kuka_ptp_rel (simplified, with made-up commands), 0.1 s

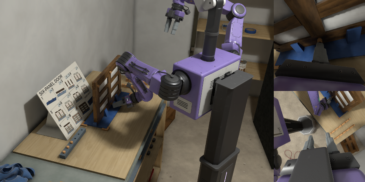R joints 155 44 61 101 2 -105 -6, 401 -122 1345, 0 34 -94, 100 0 0, 40. L joints 99 3 34 97 -99 -102 -29, 543 171 896, 69 56 -47, 33 -81 -48, 0. Torso joints 832. Base. Camera -711 1219 1924, 62 -61 -49, -69 -72 3

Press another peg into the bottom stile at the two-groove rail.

R: PTP_REL {A1 -0.19, A2 -0.23, A3 0.00, A4 -0.25, A5 -0.02, A6 0.03, A7 -0.10}
L: PTP_REL {A1 -0.14, A2 0.20, A3 -0.13, A4 -0.65, A5 -0.52, A6 0.77, A7 -0.78}
L: GRIP(0.3)
